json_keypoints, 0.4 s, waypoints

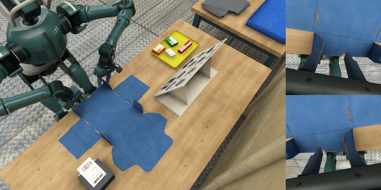R 409 -94 876, 6 29 -95, 1 -96 -29, 51. L 406 82 876, 5 -30 -95, 0 -95 30, 52. Base. Camera 997 -319 1873, -32 41 -85, 76 65 3
{"right": {"points": [401.6, -129.2, 990.1, 408.4, -60.1, 886.1, 408.8, -127.7, 865.2]}, "left": {"points": [400.5, 117.2, 990.2, 406.1, 47.3, 886.4, 406.1, 116.0, 865.1]}, "base": [0.0, 0.0, 0.000]}

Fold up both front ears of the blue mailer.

{"right": {"points": [403.9, -120.2, 923.2, 408.3, -32.3, 835.5, 408.7, -88.4, 803.2]}, "left": {"points": [403.1, 108.8, 922.8, 407.2, 22.3, 834.3, 407.0, 75.0, 803.8]}, "base": [0.4, 0.0, 0.000]}
